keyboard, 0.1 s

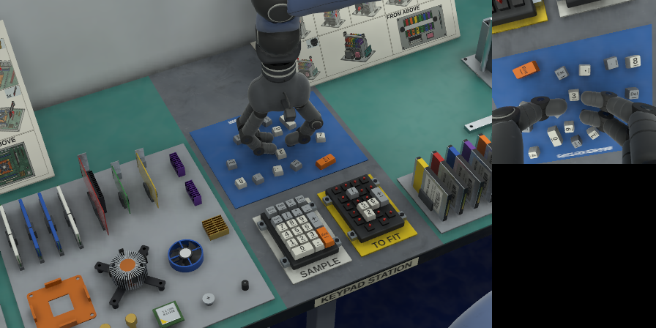R 26 1092 1113, 0 100 0, -99 0 -17, 18, tips 0 -22 158, 15 19 160, -15 20 160. Camera 1964, -2 72 70, 100 3 0

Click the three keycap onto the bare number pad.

> f2 w1
